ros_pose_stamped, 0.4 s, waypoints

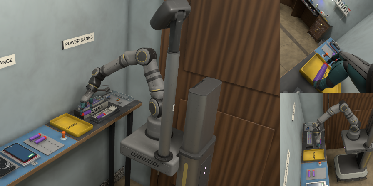R 454 128 95, 1 8 -100, 1 100 8, 41, tips 14 3 105, 12 74 105, 6 38 53. Base. Camera -626 1266 953, 49 -76 -43, -83 -56 5
pose: {position: {x: 0.4542, y: 0.1279, z: 0.0947}, orientation: {x: 0.005, y: 0.999, z: 0.042, w: 0.004}}
gripper: {position: 0.0408}
thumb: {thumb_x: 0.0139, thumb_y: 0.0025, thumb_z: 0.1047}
index: {index_x: 0.0119, index_y: 0.0742, index_z: 0.1053}
middle: {middle_x: 0.0056, middle_y: 0.0377, middle_z: 0.0528}
base: {forward: 0.0000, left: 0.0000, turn_left: 0.000}

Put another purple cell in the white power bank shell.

pose: {position: {x: 0.4441, y: 0.0159, z: 0.0869}, orientation: {x: 0.005, y: 0.998, z: 0.058, w: 0.004}}
gripper: {position: 0.0253}
thumb: {thumb_x: 0.0129, thumb_y: 0.0225, thumb_z: 0.1037}
index: {index_x: 0.0135, index_y: 0.0545, index_z: 0.1036}
middle: {middle_x: 0.0056, middle_y: 0.0378, middle_z: 0.0528}
base: {forward: -0.0001, left: 0.0001, turn_left: 0.000}
